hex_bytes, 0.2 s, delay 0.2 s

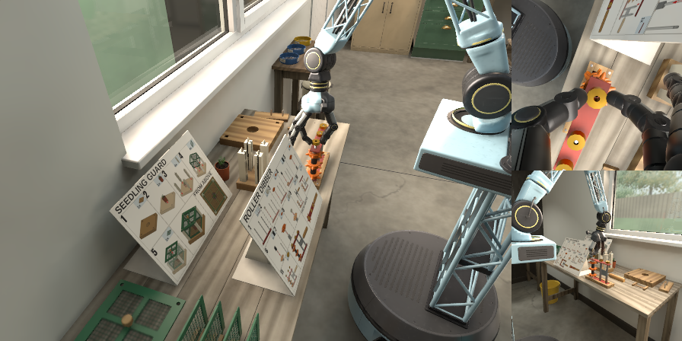R 202 677 1047, 0 97 -24, -100 0 0, 25, tips 0 -25 176, 30 95 177, 0 23 178, -30 95 176. Camera 877, -2 61 79, 100 3 0

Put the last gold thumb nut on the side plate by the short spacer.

800800800800800800F0F8008307F18008008008007D37EC800800800
